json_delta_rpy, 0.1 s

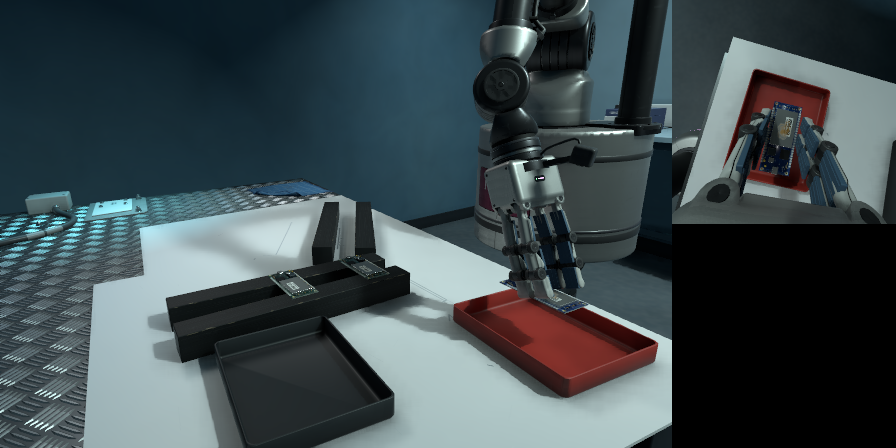R 388 314 96, -1 40 -92, 100 2 0, 44. Camera 854 680 340, -39 -87 -29, -91 42 -4

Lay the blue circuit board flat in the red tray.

{"arm": {"position": {"x": -0.6, "y": 1.2, "z": -2.3}, "rotation": {"roll": 0.1, "pitch": 0.3, "yaw": -0.5}, "grip": 0.32}}
